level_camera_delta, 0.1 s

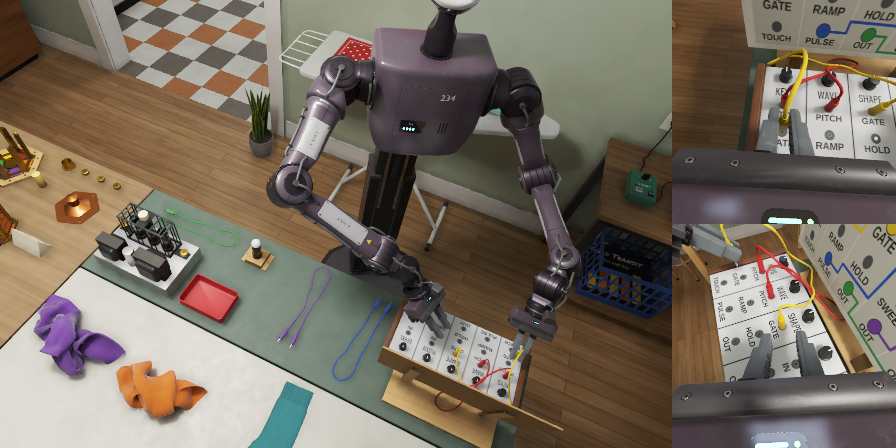R 361 1131 502, 59 64 -50, -64 0 -76, 26. L 559 1150 441, -30 70 -64, -90 0 43, 11. Base. Camera 1277, 5 80 59, 100 -7 0

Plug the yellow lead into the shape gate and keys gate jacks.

R463473506500500500500 L500509500500500500490 B500500500
